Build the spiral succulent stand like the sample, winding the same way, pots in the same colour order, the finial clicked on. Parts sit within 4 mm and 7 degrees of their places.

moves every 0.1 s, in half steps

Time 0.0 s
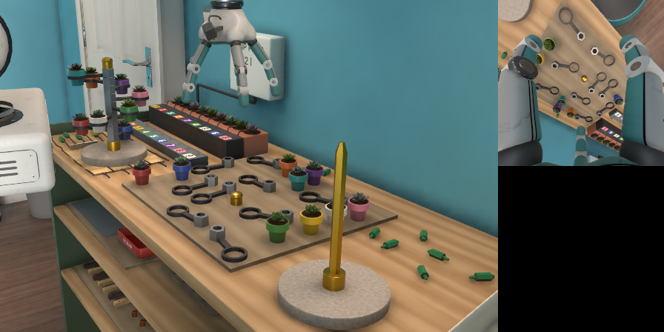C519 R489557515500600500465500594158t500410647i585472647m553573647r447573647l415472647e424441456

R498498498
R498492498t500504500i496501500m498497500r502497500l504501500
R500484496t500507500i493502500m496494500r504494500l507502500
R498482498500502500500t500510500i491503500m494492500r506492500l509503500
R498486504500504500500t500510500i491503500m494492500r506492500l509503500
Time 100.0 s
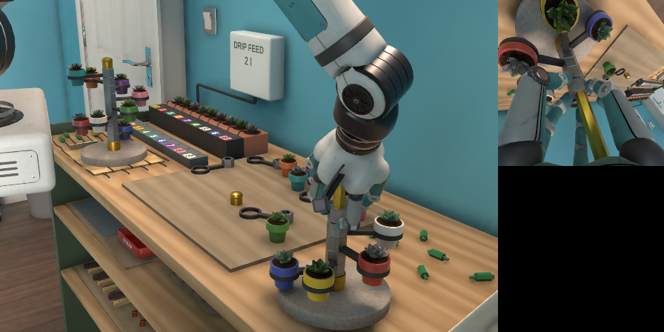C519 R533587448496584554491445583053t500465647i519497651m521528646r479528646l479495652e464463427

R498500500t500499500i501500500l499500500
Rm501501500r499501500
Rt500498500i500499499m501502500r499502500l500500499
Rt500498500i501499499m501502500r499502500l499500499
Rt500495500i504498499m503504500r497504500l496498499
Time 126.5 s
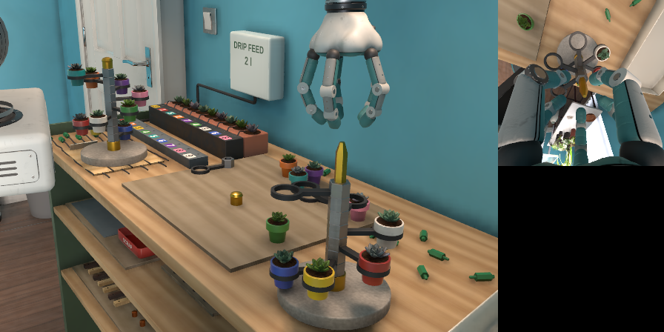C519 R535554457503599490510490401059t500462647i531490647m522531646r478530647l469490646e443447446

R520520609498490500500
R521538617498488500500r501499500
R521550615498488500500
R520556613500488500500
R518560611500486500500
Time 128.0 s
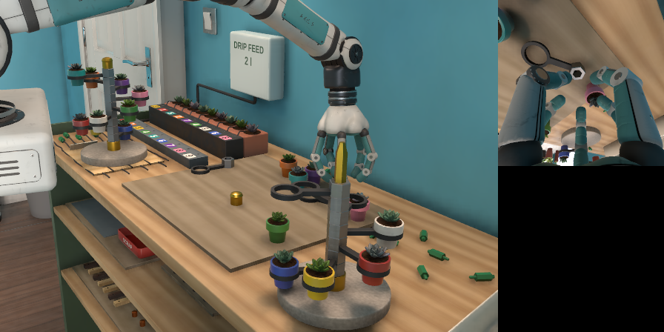C519 R550606535506599485539484409054t500465647i533489647m521529646r480528647l467489647e471502488

R500510502
R500500496
hold
hold
hold
R498514498
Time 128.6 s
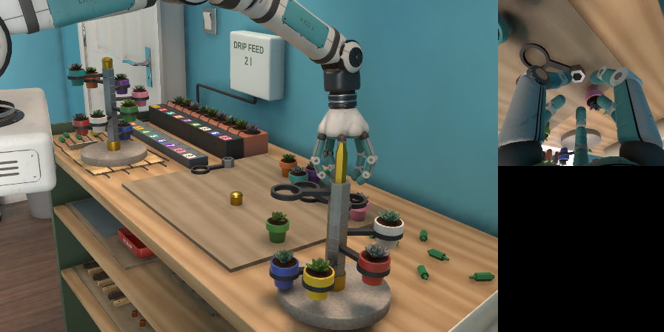C519 R550608536506599486540485409054t500465647i533489647m521529646r480528647l467489647e472504489

R500532496
R500540496
R500536498
R498530498
R498520498
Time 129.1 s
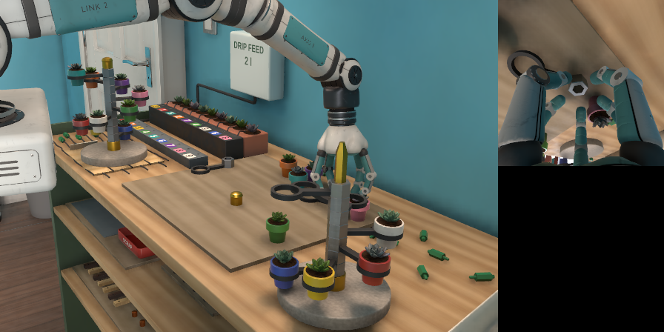C519 R550618536506599486540484409054t500465647i533489647m521529646r480528647l467489647e473511490

R498508498
hold
R498498496
hold
Ri490503500l510503500
Ri489503501l511503501
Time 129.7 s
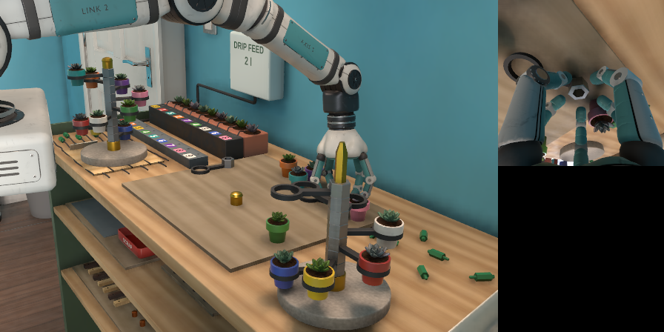C519 R550619536506599486540485409054t500465647i533490647m521529646r480528647l467489647e473511490

Ri489503501l511503501
Ri489503500l511504500
Ri488504499l511504499
Ri488504498l512504498
Ri488504498l512503498
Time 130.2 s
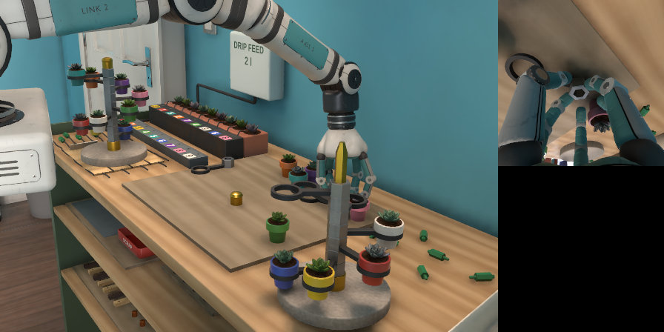C519 R550619536506599486540485409054t500465647i520495650m521529646r480528647l480495650e473511490

Ri486502497l514502497
Ri484501495l516501495
hold
hold
R498480496
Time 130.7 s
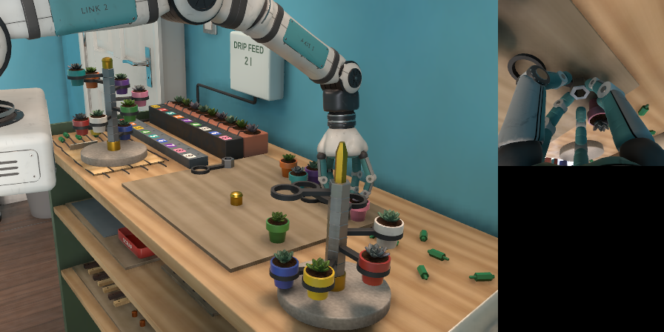C519 R550618536506599486540485409054t500465647i520496652m521529646r480528647l480496652e473511490

R498454494500498500500
R497416488500488500500
R495390474502476502500
R492380456502464504500
R487386439502454504500
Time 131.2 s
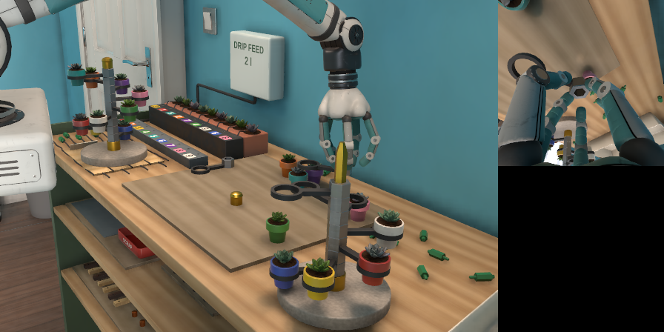C519 R549594529508599488559486420054t500465647i520496652m521529646r480528647l480495652e469490485

R486394427502448504500
R483400421502446504500
R483410419502444504500
R485418419502440504500
R483422413502438502500
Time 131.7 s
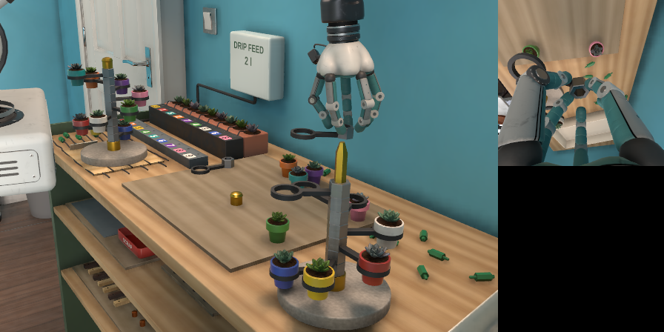C519 R545569508510599496592490462054t500465647i520496652m521529646r480528647l480495652e459464468

R483424405502436500500
R480430399502436500500
R480438395500438500500
R478450389500440498500
R477460383500442496500
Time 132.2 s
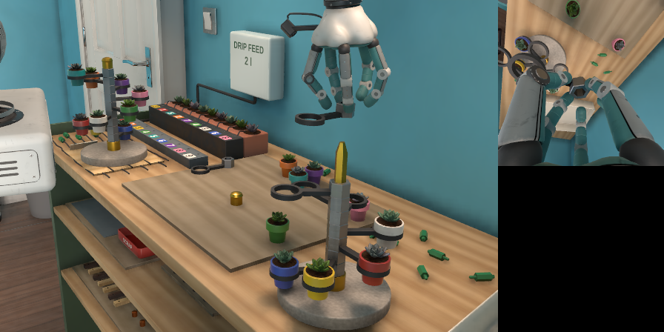C519 R539553480512599504597488519054t500465647i520496652m521529646r480528647l480495652e445449451

R477472379500444496500
R477482381500450496500
R478492393500460496500
R481496411498472498500
R487502443498482498500
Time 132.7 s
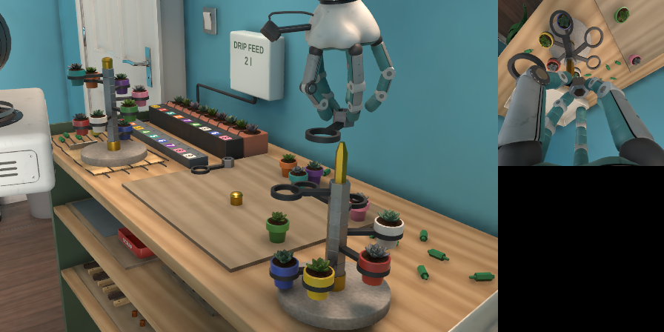C519 R534549452513599509583484553054t500465647i520495652m521529646r480528647l480495652e435443440

R494508468
R495506486498498500500
hold
R498498500
hold
hold
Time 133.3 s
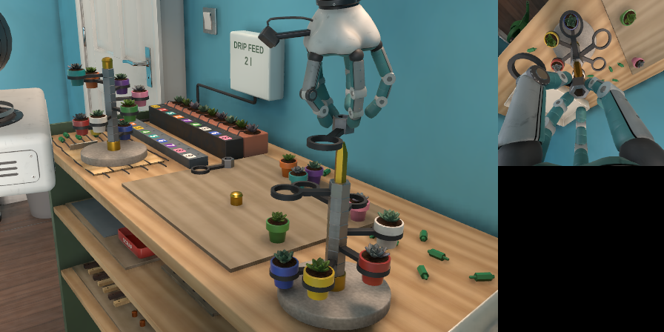C519 R534551449513599508582485555054t500465647i520495652m521529646r480528647l480495652e435443439

R498498498
R498504498
R500514498
R502524500
R500528500
R498526498
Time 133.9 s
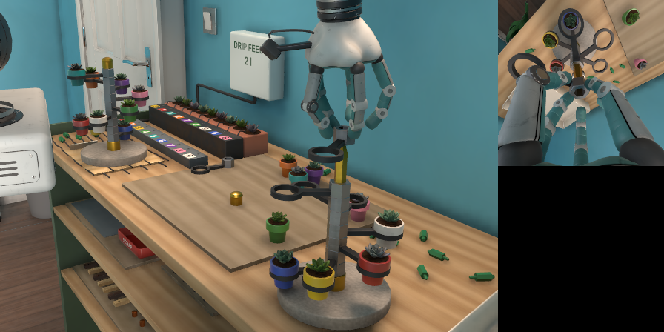C519 R534556450513599508582485555054t500465647i520495652m521529646r480528647l480495652e437444439

R498528498
R498534498
R498542498
R500544498
R500536498
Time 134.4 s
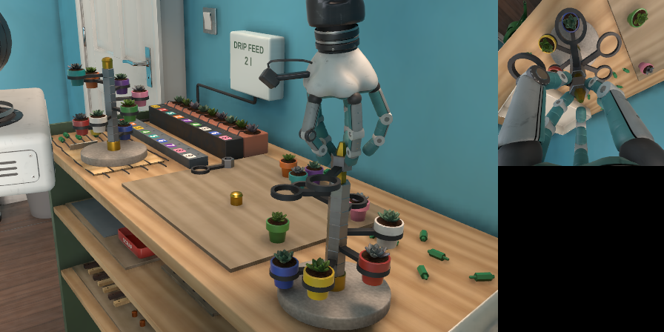C519 R534566450513599508582485555054t500465647i520495652m521529646r480528647l481495652e443446440

R498522498
R498508496
hold
R500498498
hold
R498500498i492501497l508501497
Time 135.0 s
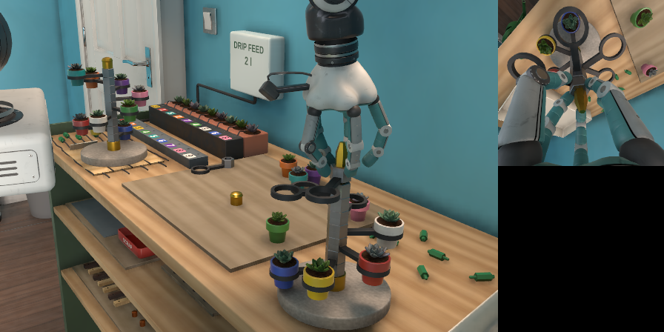C519 R534570450513599508582485555054t500465647i521495652m521529646r480528647l481495652e444447440

Ri500501500l500501500
R500500498t500499500i501500500m500501500l499500500
Rm501501500r499501500
R498498498t500498500i500500499m501502500r499502500l499499499
Rt500498500i500500499m501502500r498502500
Rt500495500i503498498m503504500r497504500l496498499
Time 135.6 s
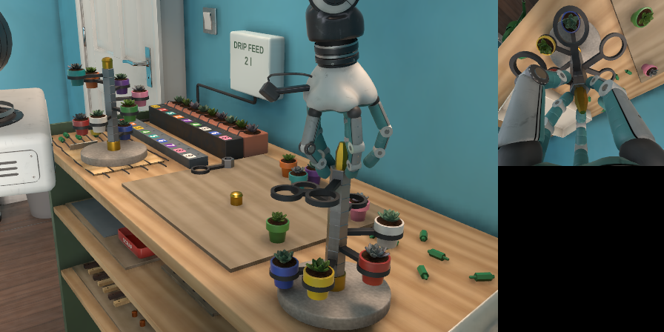C519 R534570449513599508582485555058t500463647i523494652m522530646r478530647l479495651e444447440

Rt500496500i501498496l498499498
Rt500498500i500498496m502502500r499502500l498499497
R498486498t500501500i502498497m500499500r500499500l497498497
R498460498t500502500i504498498r501498500l494497498
R496434502t500503500i507498499m499498500r502498500l492497499
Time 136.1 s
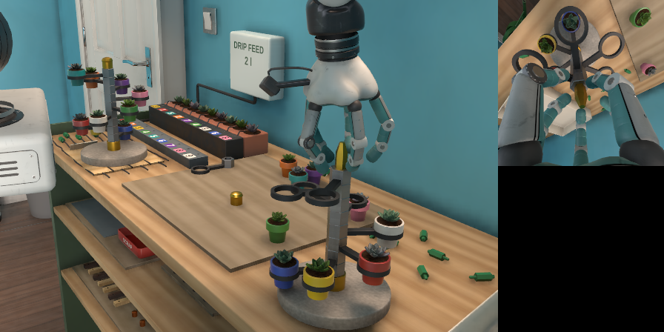C519 R534566449513599508582485555063t500460647i525492647m524532646r477532647l475492647e442446440

R494414508500502500500t500503500i509497499m498498500r502498500l491497499
R491414523500504502500t500503500m498498500r502498500
R485436545500504502500t500503500i504499500m498498500r501498500
R476468575500506502500m498498500r501498500
R468494602500508502500
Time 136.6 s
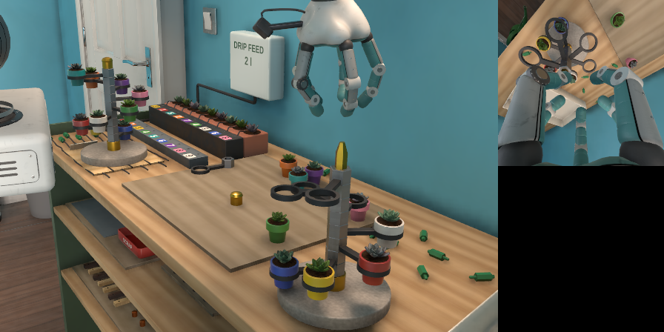C519 R532549457512599508584485553056t500464647i533489646m521530646r479529647l467489646e432442442

R463518616500510504500
R461536618500512504500
R461544618500512504500
R461546618502514504500
R461548618502516504500
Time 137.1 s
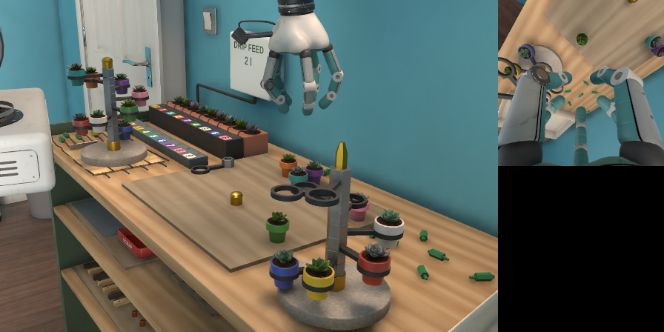C519 R521558493510599506590489542054t500465647i533489646m520529646r479528647l467489646e435444452

R463550616500516504500
R463550616500514504500
R463550616500516504500
R463550616500516504500
R463550616502516504500
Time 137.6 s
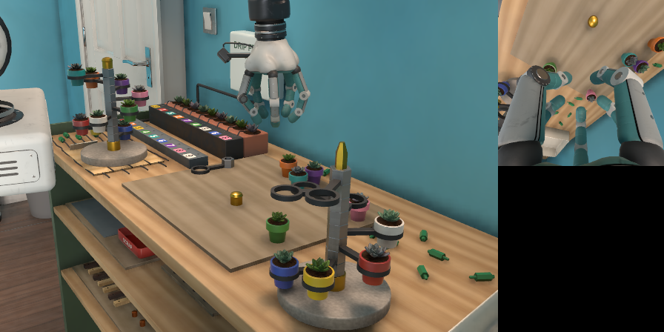C519 R510572526506600503596493528054t500465647i533489646m520529646r479528647l467489646e441453470

R463550616502516504500
R463548616500516504500
R463550616500516504500
R463550616500514504500
R463550616500514504500
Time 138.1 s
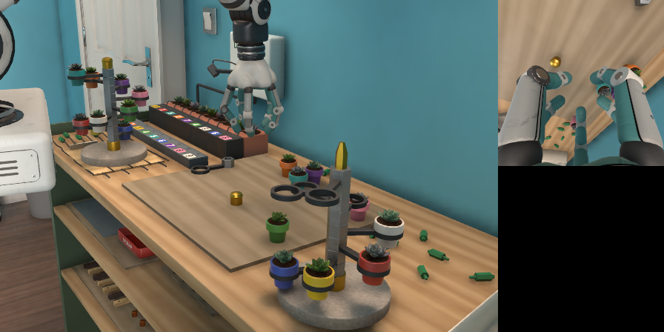C519 R500587559503600501599497513054t500465647i533489646m520529646r479528647l467489646e445469491

R463548616500514502500
R463550616502512502500
R463550616502510502500
R466546606500508502500
R471540590500508502500
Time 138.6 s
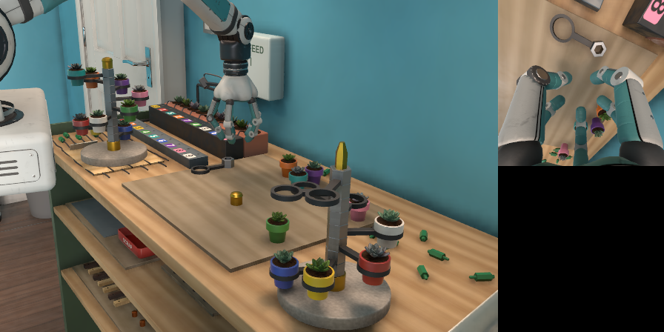C519 R490601591501600499600500502054t500465647i533489646m520529646r479528647l467489646e444496510

R478534569
R485528545502504500500
R489522525
hold
hold
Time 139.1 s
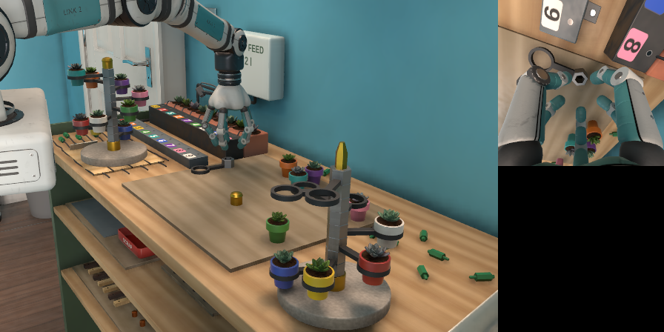C519 R486609603500600499600500499054t500465647i533489646m520529646r479528647l467489646e442515516

R500496496
hold
R500504496
R500518496
R498530496
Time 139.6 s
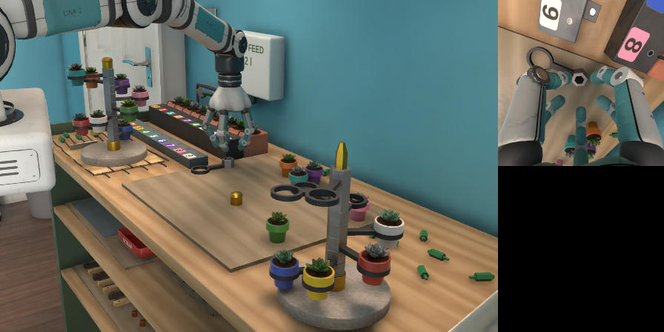C519 R487610603500600499600500499054t500465647i533489646m520529646r479528647l467489646e442516516

R498536498
R498536496
R498528496
R498516496
R498506496
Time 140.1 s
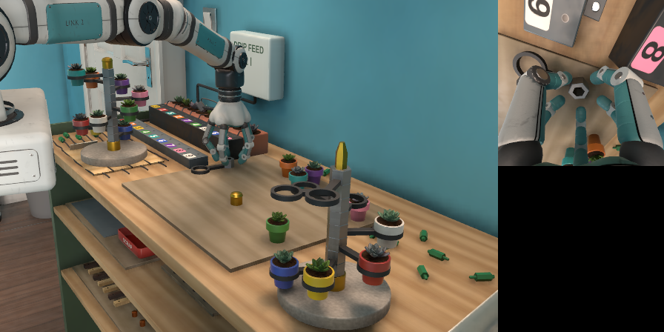C519 R486619603500600499600500499054t500465647i533489646m520529646r479528647l467489646e443524517

hold
hold
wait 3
R498496494
hold
hold
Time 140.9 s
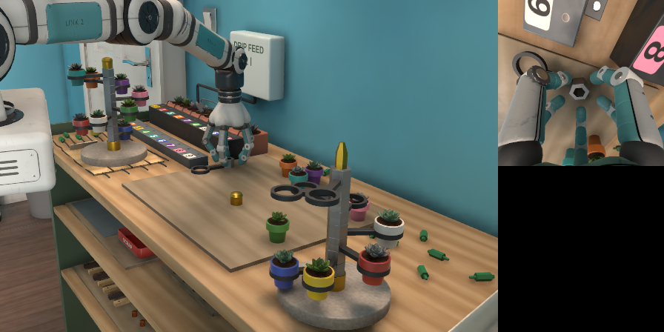C519 R486619603500600500600500499054t500465647i533489646m520529646r479528647l467489646e443523517

hold
Ri489503501l511503501
Ri489503502l511503502
Ri489503501l511503501
Ri489504500l511504500
Ri488504499l512504499
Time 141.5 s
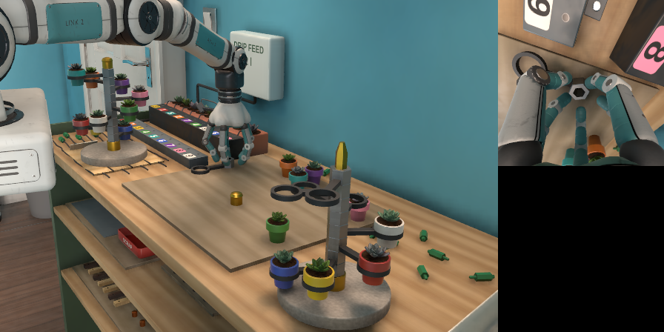C519 R486619603500600500600500499054t500465647i522493649m520529646r479528647l479493648e443523517

Ri488504499l513504498
Ri487504498l514504497
R500500496500498500500i484504495l516504495
Ri483504493l517504493
Ri483503493
